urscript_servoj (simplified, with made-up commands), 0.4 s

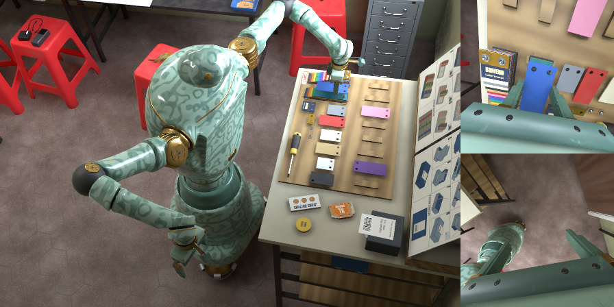R joints 35 126 -32 124 140 -84 36, 317 -474 228, 0 0 -100, 0 -100 0, 110. L joints 102 95 -105 114 112 -93 -116, 365 488 76, 0 0 -100, 29 -96 0, 51. Torso joints 259. Base. Camera 871 -901 1701, -36 45 -82, 85 51 -9
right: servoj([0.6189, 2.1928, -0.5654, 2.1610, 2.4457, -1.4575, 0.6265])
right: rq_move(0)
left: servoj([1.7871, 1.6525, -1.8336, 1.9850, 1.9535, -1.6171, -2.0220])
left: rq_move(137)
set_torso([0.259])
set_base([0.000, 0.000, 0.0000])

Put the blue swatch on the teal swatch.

left: servoj([1.7787, 1.6491, -1.8406, 1.9814, 1.9413, -1.5988, -2.0197])
left: rq_move(158)
set_base([0.000, 0.000, -0.0003])
